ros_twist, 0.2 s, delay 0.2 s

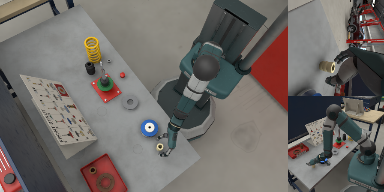R 519 90 55, 52 -38 -77, 59 81 0, 60, tips 15 9 125, 21 84 125, 4 85 125. Base. Camera 825 138 1372, -33 -21 -92, -64 77 6

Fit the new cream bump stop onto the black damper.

twist: {linear: {x: -0.001, y: 0.000, z: -0.023}, angular: {x: 0.00, y: 0.00, z: 0.02}}
gripper: {position: 0.060}
thumb: {thumb_x: 0.000, thumb_y: 0.000, thumb_z: 0.000}
index: {index_x: 0.000, index_y: 0.000, index_z: 0.000}
middle: {middle_x: 0.000, middle_y: 0.000, middle_z: 0.000}
cmd_vel: {linear: {x: 0.000, y: 0.000}, angular: {z: 0.00}}
